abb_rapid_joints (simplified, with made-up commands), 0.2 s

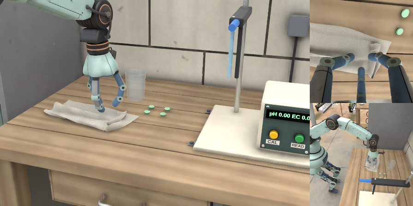R joints 13 42 62 0 64 104, 611 -152 47, 5 -5 -100, -45 -89 3, 36, tips 0 -26 146, 23 13 146, -22 13 147. Torso joints 232. Camera -298 -609 463, 88 30 -38, 32 -95 0
MoveAbsJ [12.9,42.0,61.9,-0.2,63.5,104.1], v10, fine, tool0;
g_MoveTo 36.0;
Set_thumb [0.0,-26.3,146.2];
Set_index [22.8,13.0,146.3];
Set_middle [-22.1,12.7,146.7];
Set_torso [232.5];

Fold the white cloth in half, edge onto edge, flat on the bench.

MoveAbsJ [12.1,43.8,59.3,-0.6,64.7,113.7], v80, fine, tool0;
g_MoveTo 35.9;
Set_thumb [0.0,-26.1,146.2];
Set_index [22.6,13.0,146.3];
Set_middle [-22.7,12.7,146.4];
